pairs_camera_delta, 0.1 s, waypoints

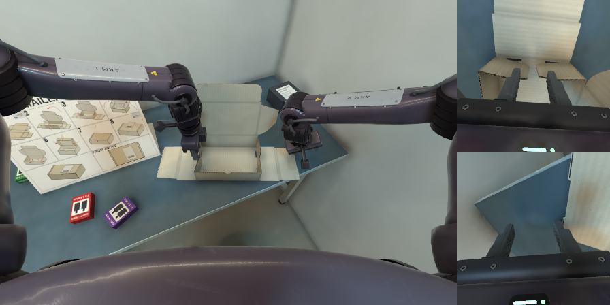R 298 -8 706, 47 27 84, -87 26 41, 60. L -115 -4 656, 1 55 83, 1 -84 55, 40. Base. Head 0 56. Camera 1420, 0 -56 -83

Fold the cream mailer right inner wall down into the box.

R: position x=-3 y=+3 z=+7 rotation rx=-0.2 ry=-0.1 rz=-0.2 | L: position x=-4 y=+9 z=+14 rotation rx=-0.8 ry=-0.3 rz=+0.6 grip=+4 | base forward=+0 left=+0 turn_left=+0.0 | head pan=-0.3 tilt=+0.0
